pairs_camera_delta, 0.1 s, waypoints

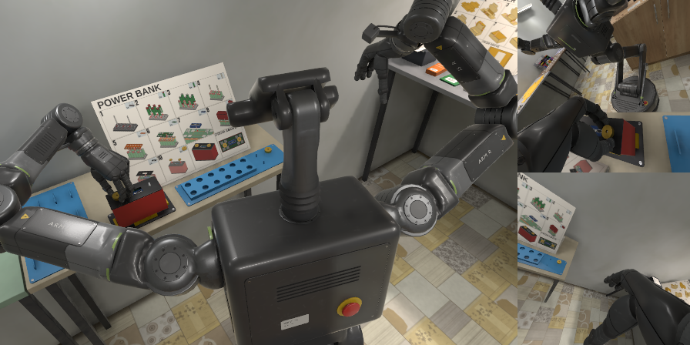R 273 -209 847, 2 74 67, -27 -65 72, 96, tips 15 -12 123, 21 106 124, 4 106 125, -13 107 122, -28 104 102. L -375 57 922, 1 74 68, -93 -24 28, 23, tips 16 -28 125, 23 -65 125, 6 -66 125, -10 -43 56, -22 -41 51. Base. Camera 761, -2 -74 -67

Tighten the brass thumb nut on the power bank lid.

R: position x=-1 y=+0 z=-1 rotation rx=+0.0 ry=+0.1 rz=+0.0 | L: position x=+0 y=+1 z=-1 rotation rx=-0.6 ry=-31.1 rz=-28.4 grip=+3 thumb thumb_x=+0 thumb_y=+1 thumb_z=+0 index index_x=+0 index_y=+0 index_z=+0 middle middle_x=+0 middle_y=+0 middle_z=+0 ring ring_x=+0 ring_y=+1 ring_z=+0 little little_x=+1 little_y=+1 little_z=+1 | base forward=+0 left=-1 turn_left=+0.0
